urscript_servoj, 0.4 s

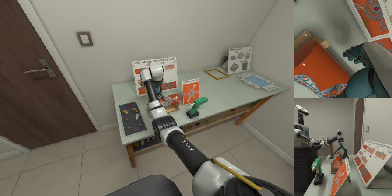R joints 57 3 68 -14 -110 -19, 579 -320 113, -48 -34 -81, 86 0 -50, 96, tips 15 -9 124, 21 103 125, 4 103 125, -13 104 122, -27 99 105. Torso joints 271. Base. Camera 122 -33 594, 68 -27 -68, -34 -94 3
servoj([0.9927, 0.0548, 1.1852, -0.2484, -1.9119, -0.3327])
rq_move(0)
set_thumb([0.015, -0.009, 0.124])
set_index([0.021, 0.103, 0.125])
set_middle([0.004, 0.103, 0.125])
set_ring([-0.013, 0.104, 0.122])
set_little([-0.027, 0.099, 0.105])
set_torso([0.271])
set_base([0.000, 0.000, 0.0000])

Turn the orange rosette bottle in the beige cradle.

servoj([1.1760, 0.0451, 0.7733, -0.2738, -1.8997, -0.3417])
rq_move(1)
set_little([-0.028, 0.102, 0.103])
set_base([0.000, 0.000, 0.0001])
